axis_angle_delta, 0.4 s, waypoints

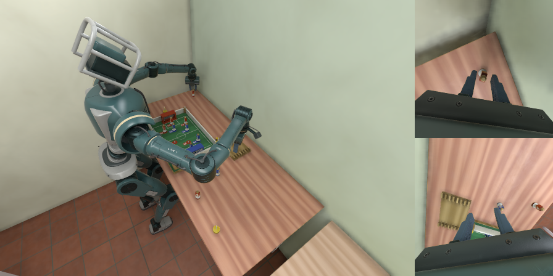R 461 -389 208, 0 0 -100, -84 -54 0, 46. L 648 398 65, 13 20 -97, 80 -60 -1, 32. Base. Camera -18 -841 925, 38 58 -72, 84 -54 1

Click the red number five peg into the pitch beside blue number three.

right position: -0.1 0.0 0.0
left position: 0.0 0.1 -2.8; rotation: -0.16 -0.96 0.23 0.5
base: 0.0 0.0 0.0
